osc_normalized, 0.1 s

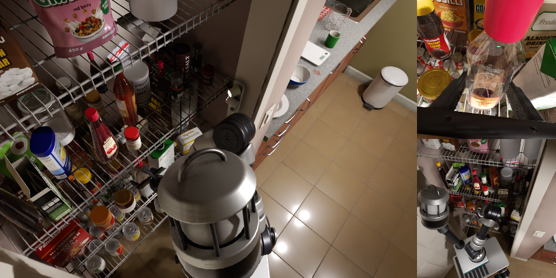R 324 410 131, 48 52 -71, 73 -68 0, 76. Camera -187 204 1248, 54 -7 -84, 0 -100 8

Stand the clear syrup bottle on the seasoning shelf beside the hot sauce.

[-0.091, -0.033, 0.043, -0.009, 0.005, -0.079, -0.12]
